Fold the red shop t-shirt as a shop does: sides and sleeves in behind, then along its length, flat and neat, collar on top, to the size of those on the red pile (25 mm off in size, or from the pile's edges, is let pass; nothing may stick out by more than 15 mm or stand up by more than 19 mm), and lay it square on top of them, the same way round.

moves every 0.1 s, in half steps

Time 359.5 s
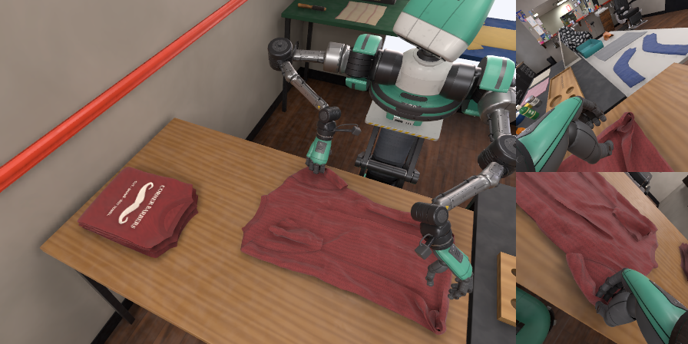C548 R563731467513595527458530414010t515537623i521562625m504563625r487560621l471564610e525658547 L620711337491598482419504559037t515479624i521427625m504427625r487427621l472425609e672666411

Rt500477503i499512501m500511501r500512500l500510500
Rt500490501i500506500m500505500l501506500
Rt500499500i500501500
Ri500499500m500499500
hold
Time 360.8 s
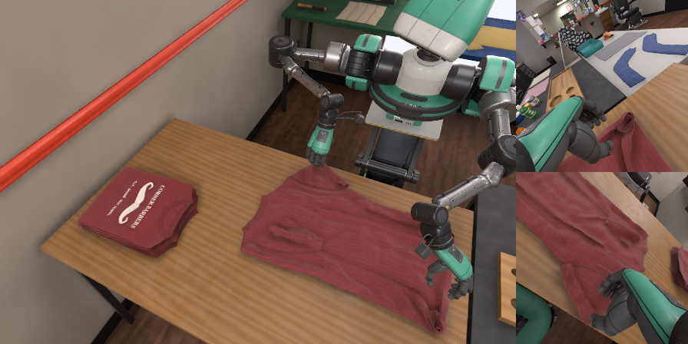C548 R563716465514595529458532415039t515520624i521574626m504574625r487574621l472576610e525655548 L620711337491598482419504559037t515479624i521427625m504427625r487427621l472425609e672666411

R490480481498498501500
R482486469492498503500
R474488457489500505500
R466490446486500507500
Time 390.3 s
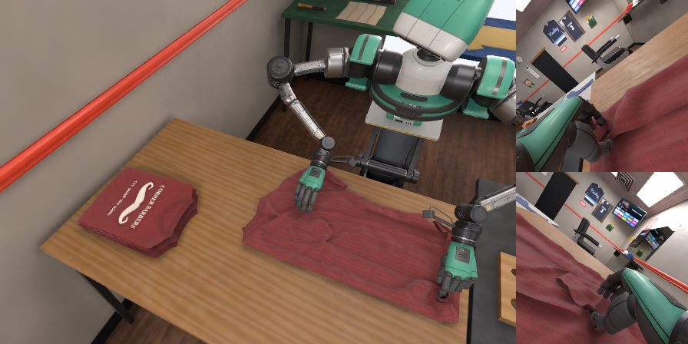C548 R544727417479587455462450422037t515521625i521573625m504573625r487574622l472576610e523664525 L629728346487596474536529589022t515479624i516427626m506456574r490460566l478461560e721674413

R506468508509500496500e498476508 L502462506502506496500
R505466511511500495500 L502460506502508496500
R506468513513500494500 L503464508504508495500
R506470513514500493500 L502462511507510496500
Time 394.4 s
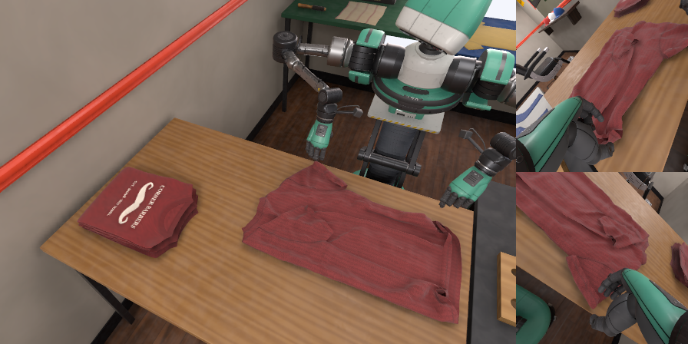C548 R563714472516594531459535416043t515518625i521576625m504576625r487577622l472578610e530654556 L650707405505599509583491555027t515482624i515424625m506456574r490460566l478461560e750659437

hold
hold
hold
hold
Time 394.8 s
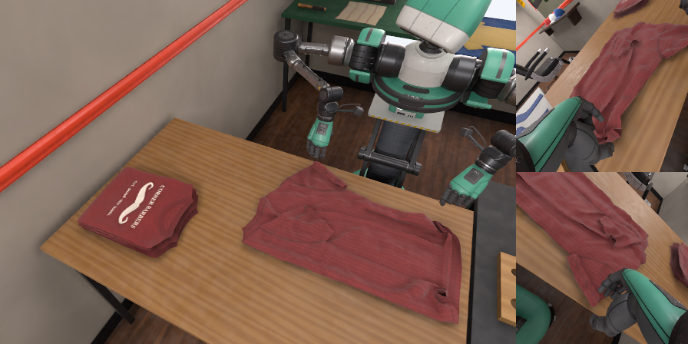C548 R564714473515594531459535416043t515518625i521576625m504576625r487577622l472578610e530654557 L650707406504599509583491555027t515482624i515424625m506456574r490460566l478461560e750659437

hold
R501502502498504501500 L502502499498504501500
R499506498498508504500 L499510496498510501500
R498512497496510505500 L500514493498514501500
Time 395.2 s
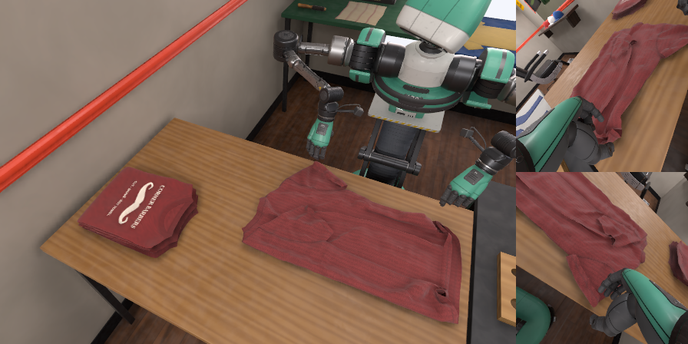C548 R564714473515594530456533417043t515518625i521576625m504576625r487577622l472578610e530655556 L650707406504600508585492553027t515482624i515424625m506456574r490460566l478461560e750659437

R496512498497512507500 L500516493497516502500
R497514499497514507500 L502518492496518505500
R499514498496514508500 L502518492498520504500
R498516497496514508500 L502520492498520504500
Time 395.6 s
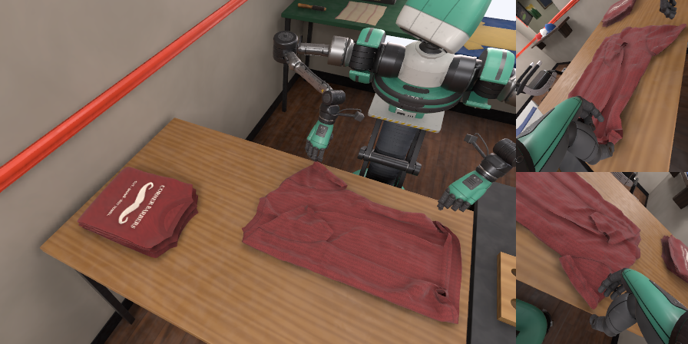C548 R563717472513596526447529420043t515518625i521576625m504576625r487577622l472578610e530655555 L651711404503600505591495542027t515482624i515424625m506456574r490460566l478461560e751660438

R498514497496516508500 L499520491495520503500
R496516498494516506500 L502520492495520503500
R496516498494516506500 L502518492497520502500
R496514498496514508500 L502516492498520504500
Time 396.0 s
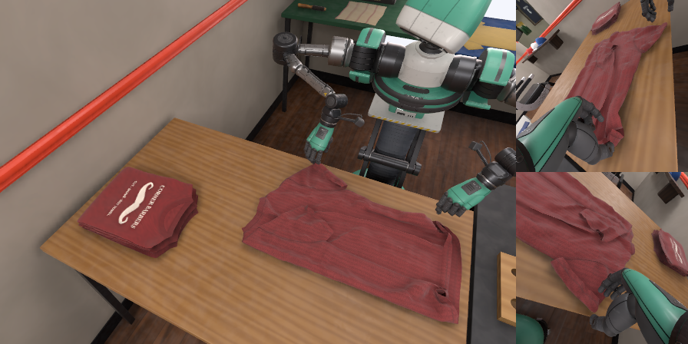C548 R562721471512597521437523426043t515518625i521576625m504576625r487577622l472578610e530655553 L651715402502600502596498528027t515482624i515424625m506456574r490460566l478461560e751662437

R499512498497512507500 L500516493498518504500
R499510498497512507500 L500514493497514502500
R499508498498510504500 L499510496497512502500
L499506498
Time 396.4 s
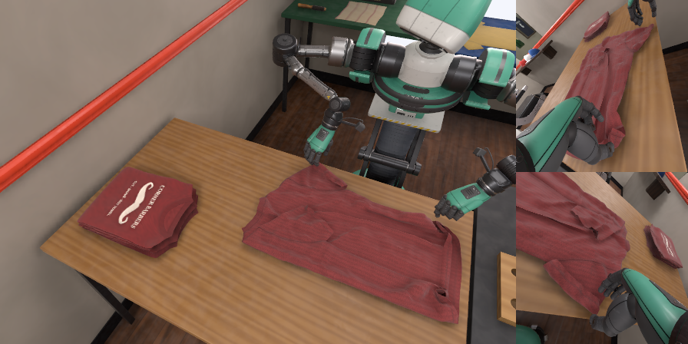C548 R561723471509598518430519432043t515518625i521576625m504576625r487577622l472578610e529656550 L651718400500600500599500517027t515482624i515424625m506456574r490460566l478461560e750663437

R500502500498502501500
hold
hold
R501502502498500501500t500503500i500497500m500497500r500497500l500499500 L500500500500492500500t500499500i500502500
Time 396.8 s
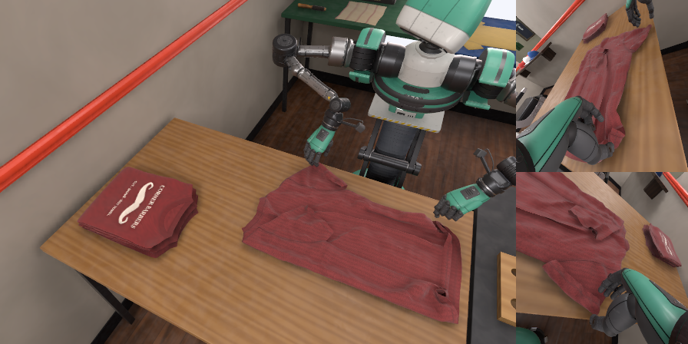C548 R561724471509598517429518432043t515518625i521576625m504576625r487577622l472578610e529656550 L650719400500600500599500516027t515482624i515424625m506456574r490460566l478461560e750663437

R501504502497500502500t500506500i500498500m500499500l500498500 L500500500500484500500
R502508503495500503500t501510498i500496499m500498499 L503500501500478500500
R502508503495498503500t500500499i500499500m500499500r500499500 L501502502500476500500
R504510502494500502500t500497500 L500504500500474500500
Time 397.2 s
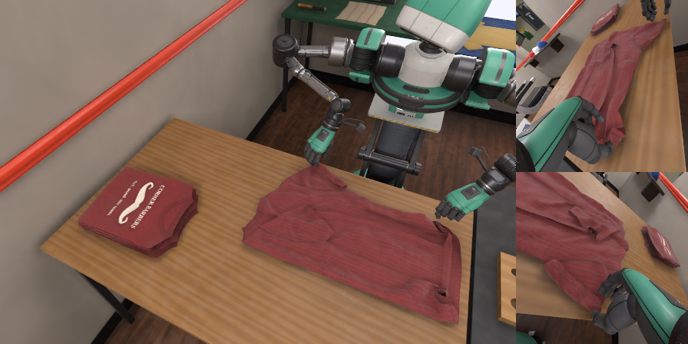C548 R562725471507599514429515431032t515526623i521572625m504573625r487574622l472576610e529656551 L651719400500600500595500530025t515481624i516426625m506457574r490460566l478461560e751663438

R503510501494500502500 L500504500500474500500
R500512500495500503500 L502506499500474500500
R499512498495500503500 L500508500500476500500
R502512499 L500510500500480500500
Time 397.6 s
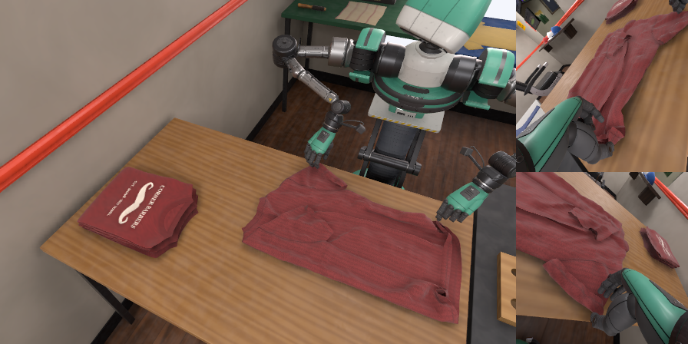C548 R562728471505599510428511431037t515521624i521573625m504573625r487573622l472576610e529657552 L651720400500600500588500547025t515481624i516426625m506457574r490460566l478461560e752663438

R503512501 L500512500500484500500
R502512503 L500514500499488498500
R501512504498500501500 L500516500499490498500
R499510503 L501518502
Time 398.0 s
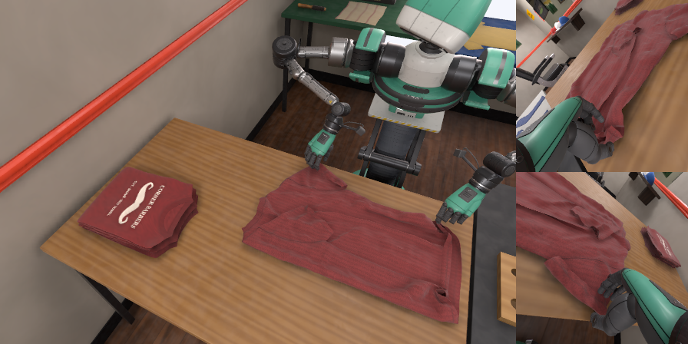C548 R562730471504599510428510431037t515521624i521573625m504573625r487573622l472576610e529658551 L651723400500600500583500555025t515481624i516426625m506457574r490460566l478461560e751664438

R501510502 L501520502
R500510500 L500524500
R500510500 L500528500
R500508500 L500526500
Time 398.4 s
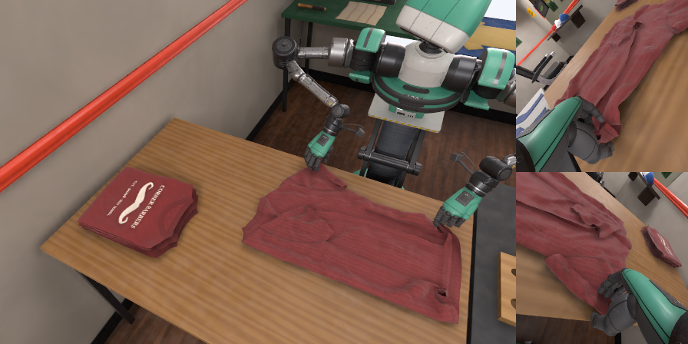C548 R562732471504599509428510431037t515521624i521573625m504573625r487573622l472576610e529659551 L651729400500600500583500556025t515481624i516426625m506457574r490460566l478461560e751665438

R501506502 L500522500e498498497
L501514502
R500502500
hold
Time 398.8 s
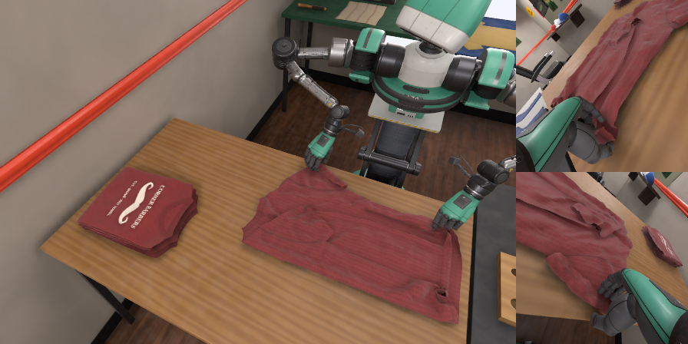C548 R562733471504599509428509431037t515521624i521573625m504573625r487573622l472576610e529659551 L651732400500600500583500556025t515481624i516426625m506457574r490460566l478461560e750665437

hold
hold
hold
hold
R500502500
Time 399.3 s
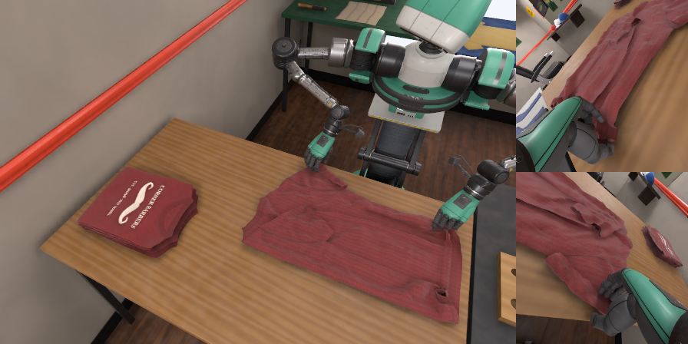C548 R562733471504599509428509431037t515521624i521573625m504573625r487573622l472576610e529659551 L651732400500600500583500556025t515481624i516426625m506457574r490460566l478461560e750665437

R500504500
hold
R501504502
Ri501500500
hold
Ri501501500
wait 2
Rt500501500i499500500r500495500l500496500 Lt500499500
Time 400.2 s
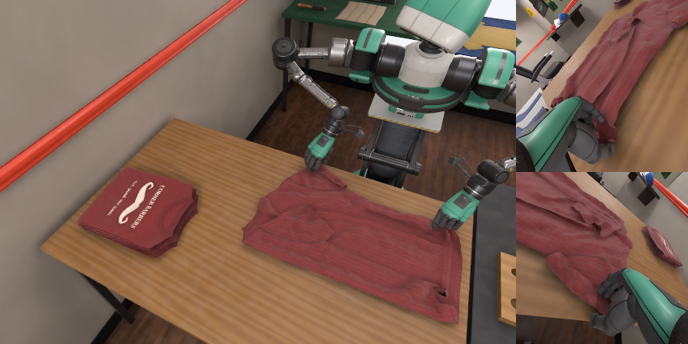C548 R562734471504600509428509431036t515521624i521572625m504572625r487573622l472576610e529659550 L651732400500600500583500556025t515481624i516426625m506457574r490460566l478461560e750665437

Rt501508499i499497500m500498500r500494500l500494500 Lt501487498i501512498m500500499r500500498l501500499
Rt500502500i499500500m500499500r500497500l500497500 Lt502476494i502524494m501500497r500500497l501500497
Rt500508499i500496500m500497500r500497500l500497500 Lt503470490i504529490r500500497
Rt499499500i500499500m500498500r500501500l500500499 Lt502479493i503519493m500500497r500500497l501500497
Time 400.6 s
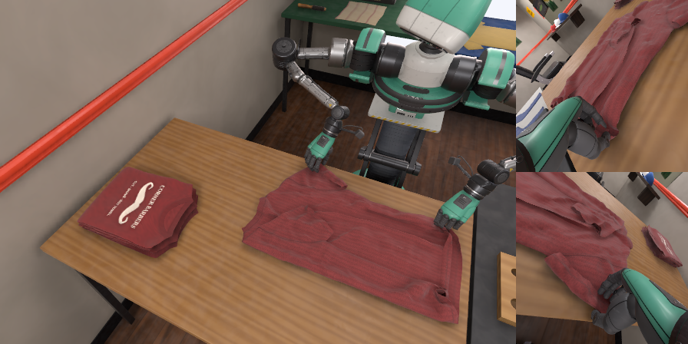C548 R562734471504600509428509431030t515526624i520571625m504571625r487568622l472571610e529659550 L651732400500600500583500556000t517461620i518446621m507457572r490460564l479461557e750665437

R501502502t500502500m500499500r500498500l500497500 Lt500493499i500506499m500500497r500500497
Rt501508498i500495499m500498499r500498500l500497500 Lt499499501i498501501m500500497r500500497l501499498
Rt501514496i500492498m500496499r500497500 Lt499500501i499500501m500500497r500500497l500500498
Rt502520494i500489498m500494499 Lt500501501i500499501m500500499r500500499
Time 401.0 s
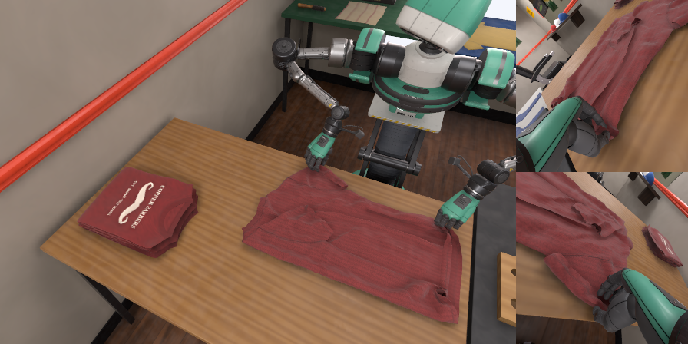C548 R562734471504600509428509431017t516535622i521566624m504567624r487566622l472568609e529659550 L651732400500600500583500556000t516461622i517445623m507457568r490460560l479460555e750665437

Rt501516495i500491498m500495499r500498500l500499500 Lt499505501i499495501m500500502r500500502l501500502
Rt501508498m500496500r500497500l500497500 Lt499510502i498491502m500500505r500499504l500500502
Rt500500501i500498500r500496500l500496500 Lt499511502i498490502m500500505r500500503l500499504
Rt499496502i500499501m500499501 Lm500501503r500500502l500500503
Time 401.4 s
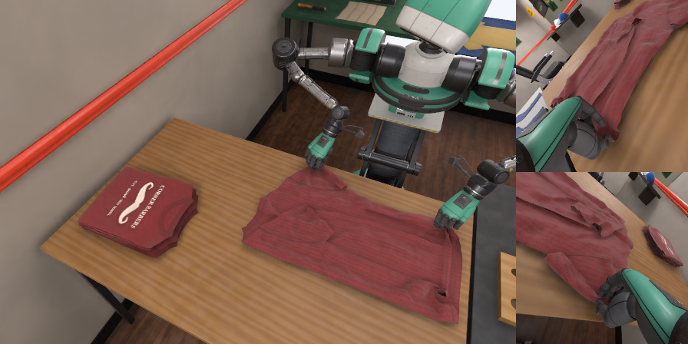C548 R562734471504599509428509431002t517544620i521561623m504562624r487563622l472565609e529659550 L651732400500600500583500556008t515469624i515437625m507457572r490460563l479461557e750665437

Rt499495503i500500501r500497500l501497500 Lm500500502r500500502l500500502
Rt499495502 Lt500499500i500501500l500500501
R500500500t499494502i500502501m500501501r500501500l500501500 Lt500497500i500501500r500500502l500500501
Rt499491502i500503501m500502501r500504500l500504500 Lt501493499i501505499m500500499r500499500
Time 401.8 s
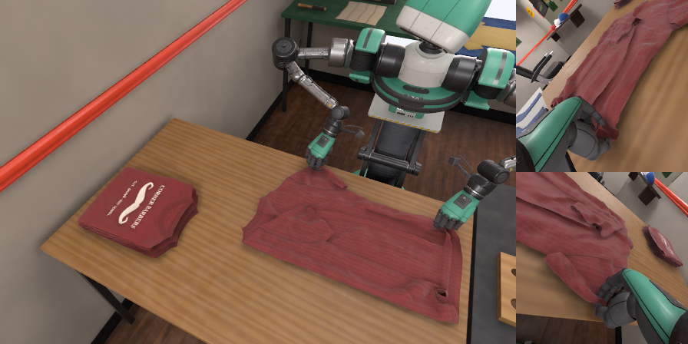C548 R562734471504599509428509431009t516538623i521561625m504562624r487560622l473562609e529659550 L651732400500600500583500556011t515471624i515435625m507457574r490460565l479461559e750665437

Rt499491502i500504501m500502501r500505500l500505500 Lt501489498i501509498m500500497r500499498l500500498
Rt500496501i500501501m500500501r500501500l500501500 Lt501483495i502516495r500500497
Lt502480493i503518493m500500497r500500497l501500497
Rt500502500m500501500r500495500l500495500 Lt502481492i503517492m500500497r500500497l501499498
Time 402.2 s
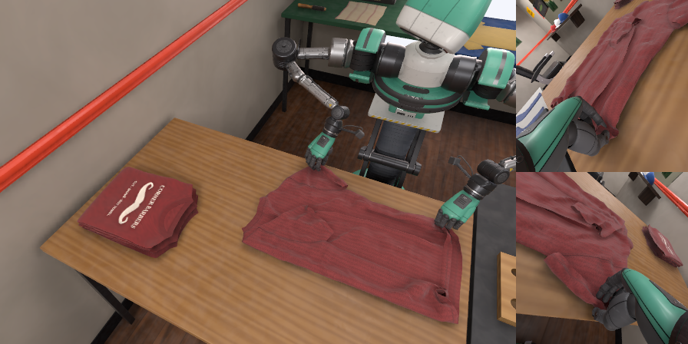C548 R562734471504599509428509431016t515531624i521562626m504562625r487563622l472565609e529659550 L651732400500600500583500556000t516460622i517445623m507457571r491460563l479461557e750665437

Rt501510498i500496499m500498500r500494500l500494500 Lt502483493i503516493m500500497r500500497l501499498
Rt501517495i500493497m500496499 Lt502484494i503515494m500500497r499500497l500500498
Rt501516495i500492497r500497500l500497500 Lt501487495i502513495m500500497r499500497l500500498
Rt501516494i500492497m500495498r500498500l500498500 Lt501484493i502516493m500500497l500500498
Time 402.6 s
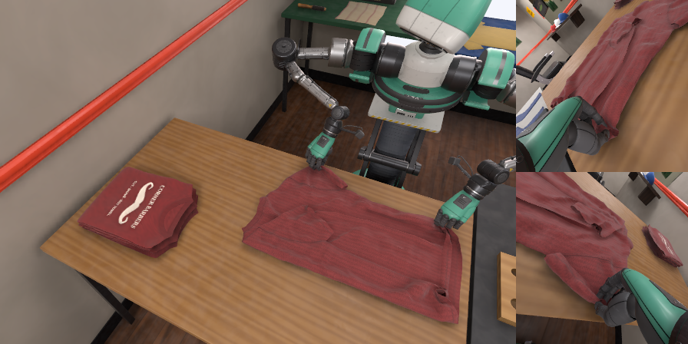C548 R562734471504599509428509431001t516542622i521558624m504559624r487557622l472559609e529659550 L651732400500600500583500556000t516459622i517445623m507457567r490460559l479460554e750665437

Rt501513495 Lt501485494i502516494m500500497r500499498l500499498
Rt502521489i499486495m501494498r500499500l500499500 Lt503477489i505523489m500499498l500499498
Rt503522489r500499500l500499500 Lt503475488i505524488m500499498
Rt503524487i499483494m500494498r500499500 Lt503471485i505527485r500499499l500499499
Rt503526486i500482493m500493497r500498500l500498500 Li506528485
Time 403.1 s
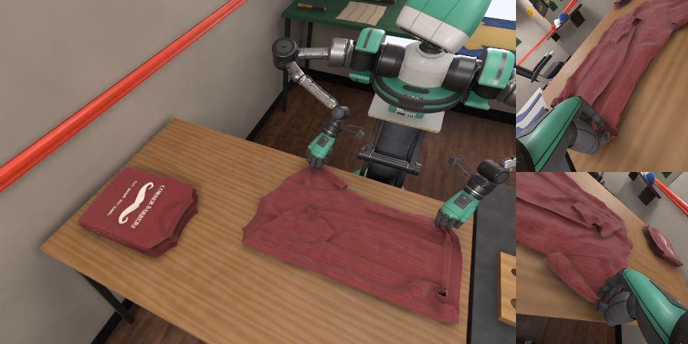C548 R562734471504599509428509431000t516544622i520558625m504557624r487556622l472557609e529659550 L651732400500600500583500556000t516459622i517445624m507455563r490459557l478458552e750665437

Rm500492497 Lt504470484i506528484r500499499
Rt503527485i498481492r500498500l500498500 Li506529484r500499499
Rt503526486
Ri498481492
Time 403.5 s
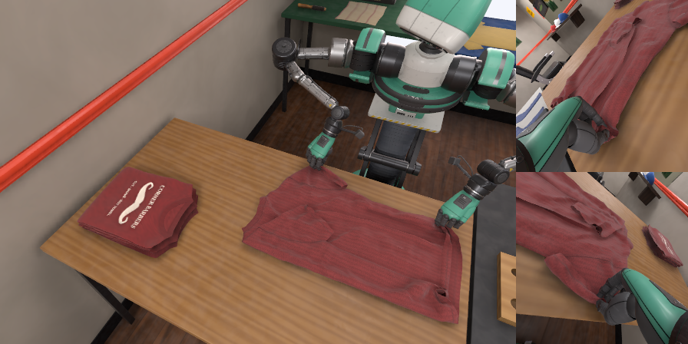C548 R562734471504599509428509431000t514545621i518559625m503557624r487553622l472555609e529659550 L651732400500600500583500556000t516458622i516446624m507455563r490457556l478458551e750665437

Rm501492497r500499500
Rl501499500 Lt503470484
Ri499479492
Rm501492496
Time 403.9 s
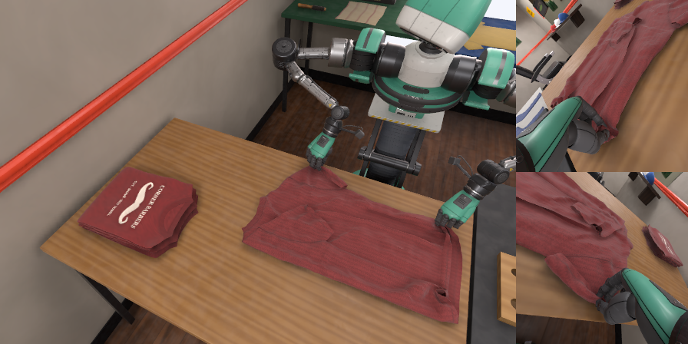C548 R562734471504599509428509431000t516546622i520559625m504556624r487552622l473554609e529659550 L651732400500600500583500556000t516458622i516446624m507455563r490457556l478458551e750665437

R500500500t504526485m501491496r500499500 L500498500500502500500
R501498502502500499500t504527485i501479491l500499500 L501496502500506500500
R499496503503500498500 L504494502501508502500
R499494503505500497500 L507494503501510502500
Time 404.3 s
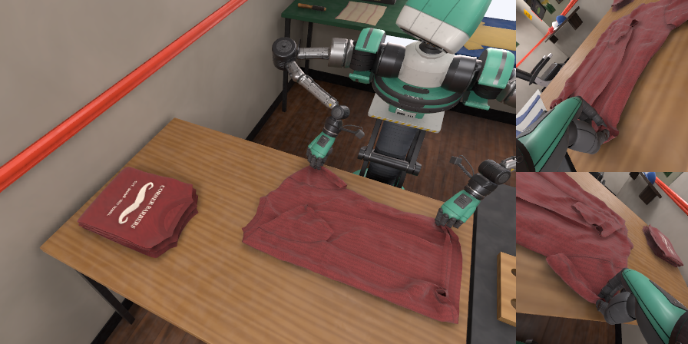C548 R562734472505599510428511431000t515546622i517559626m504556624r487552622l473553609e529659550 L651731400500600500585500553000t516458622i516446624m507455563r490457556l478458551e751665438

R501492502 L509494503500514500500
R502492503503500498500 L511494505500516500500
R502492503505500497500 L512492507500516500500
R502492503506500498500 L512492507500516500500
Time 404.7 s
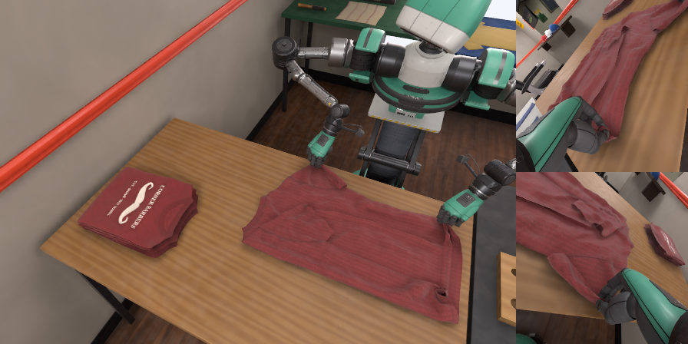C548 R563732472507599514429514431000t515546622i517559626m504556624r487552622l473553609e529659551 L653730401500600500590500544000t516458622i516446624m507455563r490457556l478458551e753664440

R502492503506500498500 L512494507500518500500
R501492504507500496500 L512496507502518499500
R502494506507500496500 L513496506503520501500
R502494506505500497500 L514496507501520502500
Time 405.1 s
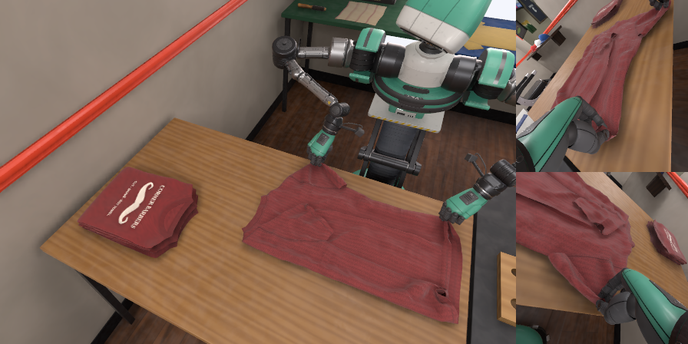C548 R563731473509598518429519432000t515546622i517559626m504556624r487552622l473553609e529658550 L656729403500600501595500531000t516458622i516446624m507455563r490457556l478458551e754663441

R503496505506500498500 L516498509500520500500
R503496505508500497500 L516500509500520500500
R504496507507500496500 L517500508500520500500
R503496508505500497500 L517500508500518500500
